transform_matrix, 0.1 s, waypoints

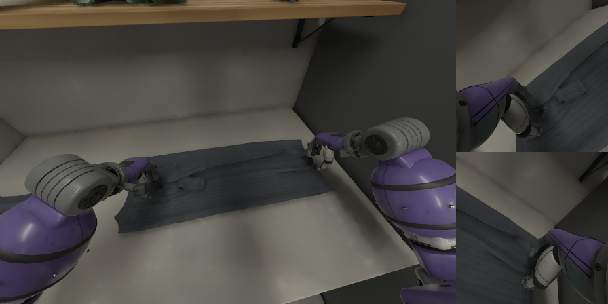R 455 -327 888, 0 0 -100, 100 0 0, 45, tips 14 17 125, 21 77 126, 4 77 125, -12 77 122. L 410 192 891, 0 0 -100, -100 0 0, 43, tips 15 -18 124, 21 -76 126, 4 -76 125, -13 -77 122. Base. Head -6 49. Camera 172 -8 1286, 66 -6 -75, -10 -100 0
right matrix: 0.002 1.000 -0.001 0.455 1.000 -0.002 0.001 -0.327 0.001 -0.001 -1.000 0.888; gripper: 0.045; thumb: 0.014 0.017 0.125; index: 0.021 0.077 0.126; middle: 0.004 0.077 0.125; ring: -0.012 0.077 0.122
left matrix: -0.001 -1.000 -0.003 0.410 -1.000 0.001 0.001 0.192 -0.001 0.003 -1.000 0.891; gripper: 0.043; thumb: 0.015 -0.018 0.124; index: 0.021 -0.076 0.126; middle: 0.004 -0.076 0.125; ring: -0.013 -0.077 0.122
base: 0.000 0.000 0.000
head: -0.099 0.851

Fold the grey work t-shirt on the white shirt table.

right matrix: 0.001 1.000 -0.005 0.455 1.000 -0.001 -0.002 -0.327 -0.002 -0.005 -1.000 0.889; gripper: 0.044; thumb: 0.015 0.018 0.125; middle: 0.004 0.076 0.125
left matrix: 0.000 -1.000 -0.007 0.411 -1.000 0.000 -0.001 0.192 0.001 0.007 -1.000 0.892; index: 0.021 -0.075 0.125; ring: -0.013 -0.076 0.122
base: -0.004 0.029 -0.042
head: -0.093 0.851
